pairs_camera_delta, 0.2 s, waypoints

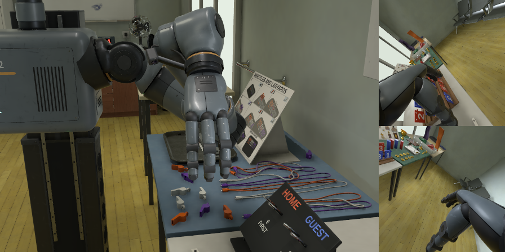R -439 48 569, 1 96 29, 7 29 -95, 96, tips 17 -13 122, 29 106 123, 6 107 125, -18 107 121. L 14 51 644, 1 96 30, -7 -29 95, 96, tips 17 13 122, 29 -106 123, 6 -107 125, -18 -107 121. Base. Camera 558, -1 -95 -30

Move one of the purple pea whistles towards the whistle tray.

R: position x=+0 y=+3 z=-3 rotation rx=+0.3 ry=+0.0 rz=+0.0 | L: position x=+0 y=+3 z=-3 rotation rx=+0.2 ry=+0.0 rz=+0.0 | base forward=-27 left=+0 turn_left=+0.0
